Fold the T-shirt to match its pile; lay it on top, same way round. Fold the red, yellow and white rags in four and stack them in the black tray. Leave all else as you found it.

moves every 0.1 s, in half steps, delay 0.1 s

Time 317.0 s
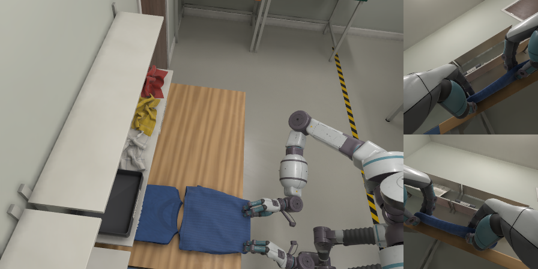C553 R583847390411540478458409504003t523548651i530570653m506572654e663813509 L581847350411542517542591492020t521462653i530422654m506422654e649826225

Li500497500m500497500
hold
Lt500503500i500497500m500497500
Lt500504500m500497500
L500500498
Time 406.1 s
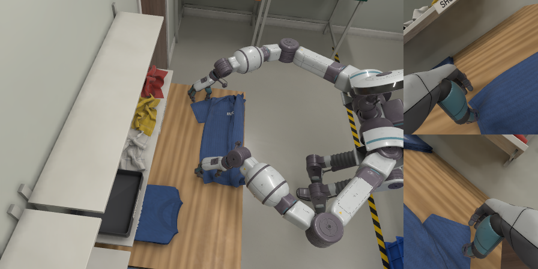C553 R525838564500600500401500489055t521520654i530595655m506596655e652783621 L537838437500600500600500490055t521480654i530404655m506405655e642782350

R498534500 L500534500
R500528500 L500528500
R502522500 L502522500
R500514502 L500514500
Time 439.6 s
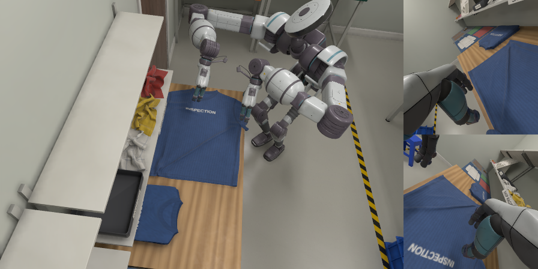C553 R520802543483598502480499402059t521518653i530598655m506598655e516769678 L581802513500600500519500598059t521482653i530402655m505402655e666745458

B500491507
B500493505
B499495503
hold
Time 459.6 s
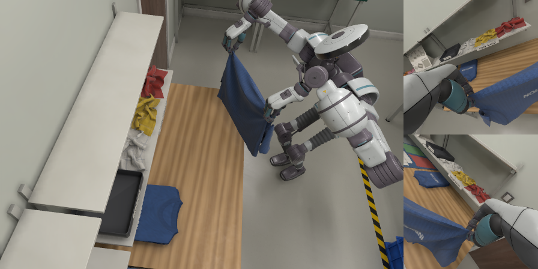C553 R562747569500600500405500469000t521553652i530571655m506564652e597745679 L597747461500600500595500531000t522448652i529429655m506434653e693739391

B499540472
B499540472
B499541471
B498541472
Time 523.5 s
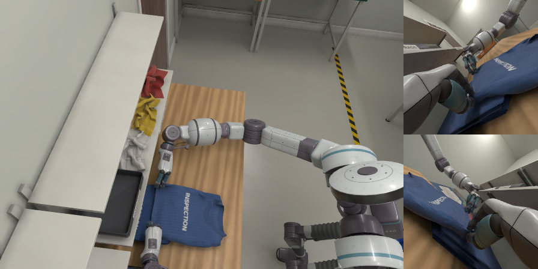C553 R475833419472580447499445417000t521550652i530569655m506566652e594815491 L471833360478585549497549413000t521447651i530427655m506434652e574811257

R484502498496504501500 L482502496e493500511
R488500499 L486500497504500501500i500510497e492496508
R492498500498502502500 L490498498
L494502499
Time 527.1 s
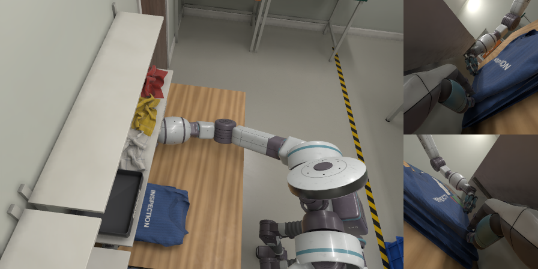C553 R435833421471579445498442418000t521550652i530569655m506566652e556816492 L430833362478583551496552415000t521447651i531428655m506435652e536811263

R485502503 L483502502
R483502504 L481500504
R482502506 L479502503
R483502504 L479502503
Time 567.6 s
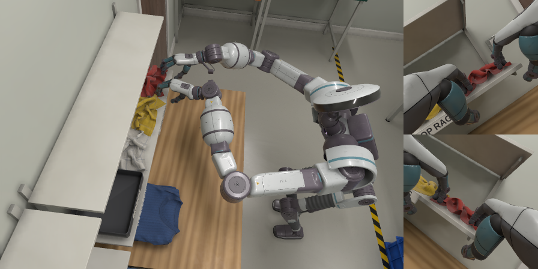C553 R481778553442581494419442491063t521517653i530599655m506600655e624796612 L480778513444582514579558480059t521481653i530403654m506402654e557775390

R508508500 L508506500
R513506499 L510506500i501502500
R513506499 L510506500m500503500
R511506498m500496500 L511504498
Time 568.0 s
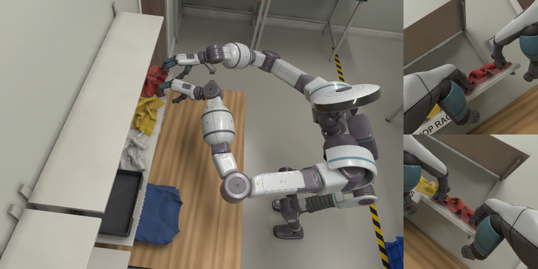C553 R483778553442581494419442491063t521517653i530600655m506601654e625797613 L481778513444582514579558480059t521481653i530402655m506402655e557775390

R511506498e510492508 L511506498
R513506499i500498499 L509506498m500504499
R512506501m500495500 L510506500i499502500e501494496
R513506499 L510506500
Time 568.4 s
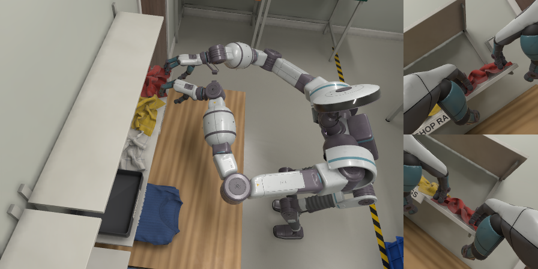C553 R486778553442581494419442491063t521517653i530599654m506601654e628796615 L484778513444582514579558480059t521481653i531403655m506402655e557776389

R511506498i500499500m500495500 L508506500
R506508499 L504506499
Rm500495499
Rm500494499
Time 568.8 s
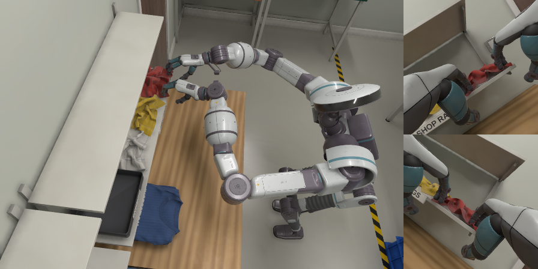C553 R489778552442581494419442491063t521517653i530599654m506600655e630795616 L486778513444582514579558480058t521481653i530403655m506403654e557775388

Ri500499501
Ri500500501
Lm501502500
hold
Ri500499500
L498502500
L498496500m500502500
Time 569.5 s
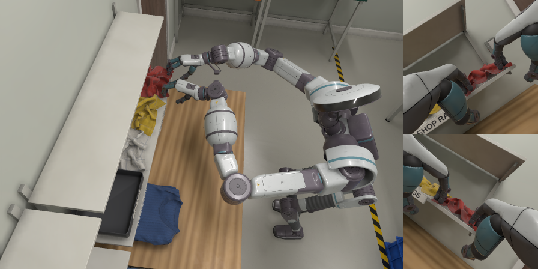C553 R489778552442581494419442491062t521517653i530599655m505600654e630795616 L486778513444582514579558480058t521481653i530403655m506403654e557775388

L496492501
Rm501494500 L491494502m499500500
L487498503i500499500m499498500
L485502505
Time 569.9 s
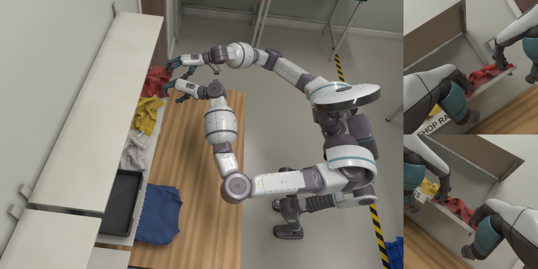C553 R489778552442581494419442491062t521517653i530599655m506599654e630795616 L485776513444582514580557480057t521481653i530404655m506405654e557774389

Rm500494499 L487506503
Ri500499499 L493510503
L496510501
L498508502
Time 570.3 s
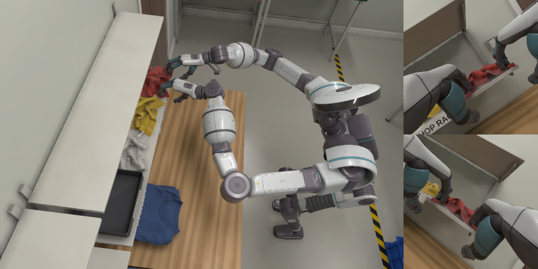C553 R488778552442581494419442491062t521517653i530599655m506599655e630795616 L483777513445582514580557480058t521481653i530403655m506403654e557775390

Rt500501500i500499500m500498500 Lt500499500i500501500
R498506502t500505500i500497501 L500506502t500495500i500503500m500502500
R498506500t500501500i500499501m500499500 L502504500t500499500i500501500m500501500
R500504500 L506502501t500497500i500504500m500505500
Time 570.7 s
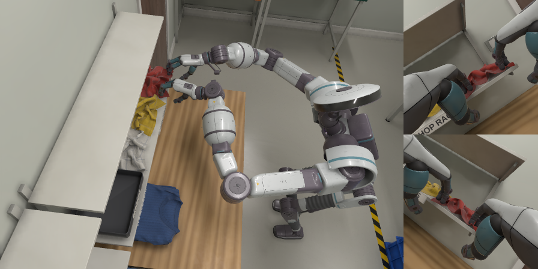C553 R489778552442581494419442491059t522519653i530598655m506599655e630795616 L483778513444582514579558481056t522479653i530403655m505402654e557775390

R504504499t500506499i500495499m500497499 L508502500t500497500i500505500
R506502499t500501500i500498500m500498500 L510502500
R508502500t500504500i500495500m500495500 L511502498t500496500i500505500m500505500e500492498
R506502499t500503500i500495500 L510502500m500505500
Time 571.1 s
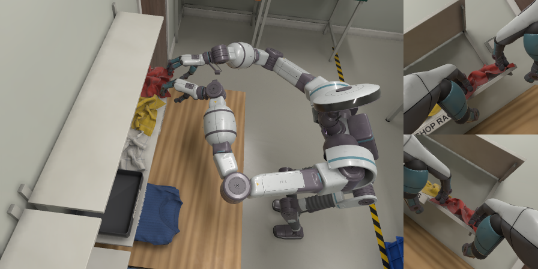C553 R490778552442581494419442491056t522522653i530597655m506598654e631795616 L485777513444582514579558480051t522476653i530406655m505405654e557775389

R504500499m500495500 L508502500t500497500i500506500m500505500
Rt500503500i500494500m500495500 L504502501t500497500m500505500
R498502500t500503500m500495500 L500502500t500496500i500505500m500506500
R496502499i500495500m500495500 L498502502m500506500
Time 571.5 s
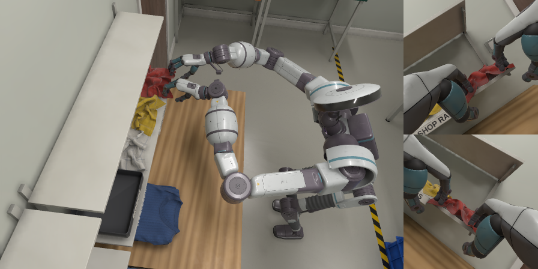C553 R491777552442582494419442491049t522525653i530593655m506595655e631795616 L487776513444582514579558481044t522473653i530410655m505408655e557774389

R494502499t500503501i500494500m500494500 L496502501t499496500i500505500m500506500
R494502501t499503500i500494499 Lt499500500i500502499m500503499
R494502501t499504500i500493499m500494499 L494504501t500494499i500506499m501504499
R494502501t500505500i500494500m500494500 L494502501t500499500i500503500
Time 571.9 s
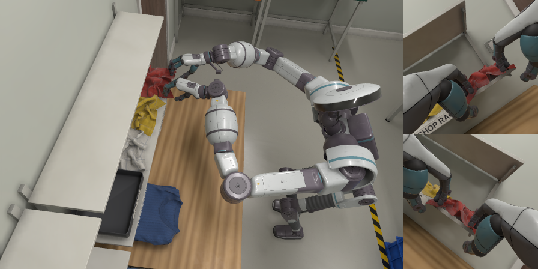C553 R490777552442581494419442491040t521528653i530588655m506591655e630795616 L487776513444582514579558480037t521470653i529415655m505412655e557774389

R494502501t500504500m500494500 L494502501t500497500i500504500m500506500
R494502501t500504500i500495500m500494500 L495502503t500497500i500504500m500505500
R494502501t500504500i500494500m500493500 L495502503i500505500m500505500
R494504501t500504500m500493499 L493502503t500497500m500506499
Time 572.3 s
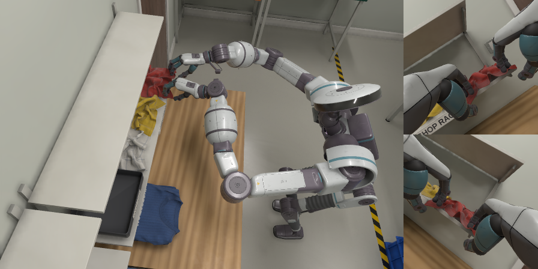C553 R489776551442581494419442491031t521533653i530583655m506586655e629794616 L486775514444582514579557480028t522466653i529419655m506416655e557773390

R494504501t500504500i500494499m500498499 Lt500497500i500505500m500506499
R494504501t500501500i500496499m500497499 L496504501m500506500
R492504500t500507498i500492498m500495499 L494502501t500497500i500504500m500505500
R492502500t500501500i500498500m500498500 L493504503t500497501m500506500
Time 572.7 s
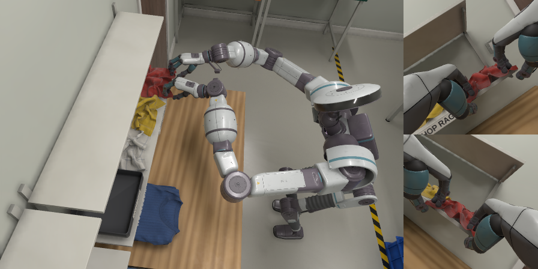C553 R489775551442582494419442491023t522537653i530579655m506582655e628794615 L485775514444582514579558480021t522463653i529423655m506420655e557773390

R494502501t500503500m500496500 L495504503t500496500i500504499m500500499
R496502501t500501501i500501500m500495500 L496502501t499496500i500503500
R496500499t500503500 L496500501t499494500i500504500
R496498499t500504500m500494500 L498498502
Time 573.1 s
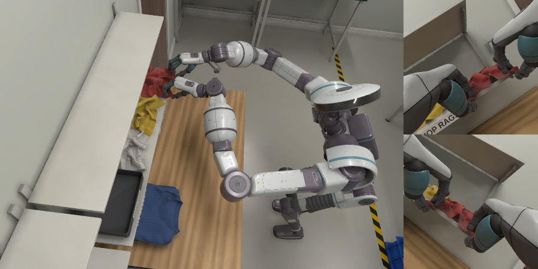C553 R488775551443582494419442491018t522540653i530578655m506579655e628794615 L484774514444582514580557480015t522459653i529426655m506422654e557773390

R496496499t500504500m500494500 L500498502t500495500i500506500
R498496500t500504500m500494499 L500496502t500495500i500506500
R500496500t500504500m500493499 L500496500t500495500i500507500
Rt500504500m500494499 Lt500495499i500507499
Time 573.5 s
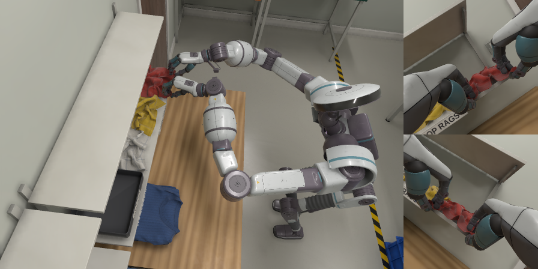C553 R487774551443582494419442491010t522545653i530578655m505573655e627794614 L484773514445582514580557480005t521453654i529432655m506421654e557772391

Rt499504500m500495500 Lt500494499i500507498
Rt499504500m500494500 Lt500492499i500505498
Rt500504500 Lt501490497i500508497m500501500
Rt500504500m501498499 Lt503481493i499515494m500505498
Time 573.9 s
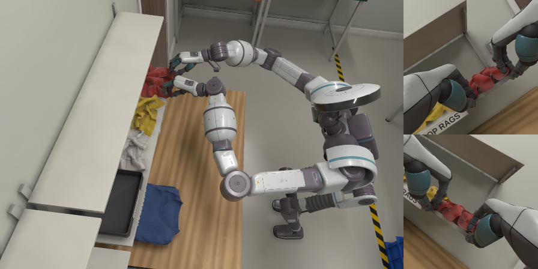C553 R488773551443582494419442491004t521549653i530578655m505569655e627793614 L484773514445582514580557480003t520451654i530434656m506421654e557772391

Rt500505500 Lt504474489i499521492m500508498
Rt501507498i500495499m501494498 Lm500507498
Rt502515494i500489497m500491497
Rt502522490i500484495m500488495 Lt506480492
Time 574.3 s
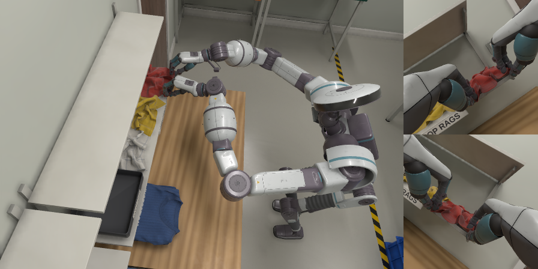C553 R488773551443582494419442491000t522555653i530576654m506568655e627793614 L484773514444582514580557480000t518443651i534440654m506427652e557772391

Rt502521490
hold
hold
R500504502 L500498500
R502500502500502498500 L500496500500502500500t506481492
